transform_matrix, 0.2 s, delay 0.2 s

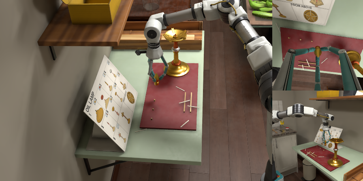R 507 -558 958, 1 0 -100, -43 -90 0, 23, tips 0 -16 199, 15 9 199, -17 10 199. Base. Camera 384 891 2134, 12 -75 -65, -99 -8 -10
matrix: 0.902 -0.433 0.007 0.507 -0.433 -0.902 -0.001 -0.558 0.007 -0.003 -1.000 0.958; gripper: 0.023; thumb: 0.000 -0.016 0.199; index: 0.015 0.009 0.199; middle: -0.017 0.010 0.199
base: 0.000 0.000 0.000

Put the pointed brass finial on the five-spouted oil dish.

matrix: 0.996 -0.091 0.002 0.470 -0.091 -0.996 0.001 -0.644 0.002 -0.001 -1.000 1.068; gripper: 0.008; thumb: 0.000 -0.002 0.194; index: -0.005 -0.002 0.190; middle: 0.005 -0.003 0.191
